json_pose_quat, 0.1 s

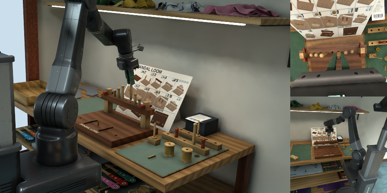R 585 220 236, 26 0 -97, -1 -100 0, 14. Base. Camera -524 -1056 626, 66 70 -26, 73 -68 5
{"arm": {"position": [0.585, 0.220, 0.236], "rotation": [0.001, 0.992, -0.003, 0.129], "gripper": 0.014}, "base": [0.000, 0.000, 0.000]}

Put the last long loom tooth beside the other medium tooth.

{"arm": {"position": [0.591, 0.224, 0.230], "rotation": [-0.001, 0.991, -0.002, 0.131], "gripper": 0.000}}
